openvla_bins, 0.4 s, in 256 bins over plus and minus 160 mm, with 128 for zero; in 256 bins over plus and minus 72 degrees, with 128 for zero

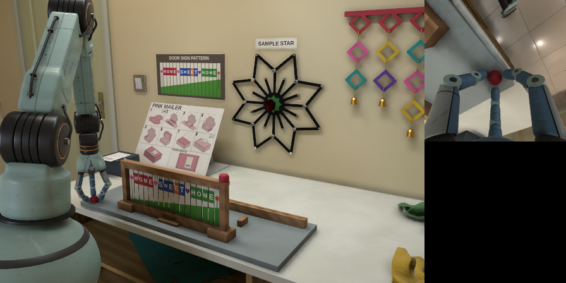R -399 181 1298, 1 97 24, -98 -4 19, 36, tips 0 -26 146, 22 12 146, -23 14 146. Base. Camera 522, -2 -97 -24

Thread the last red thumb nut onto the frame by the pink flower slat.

128 131 129 128 128 128 43 128 132 128 125 126 128 130 127 128 128 128 128
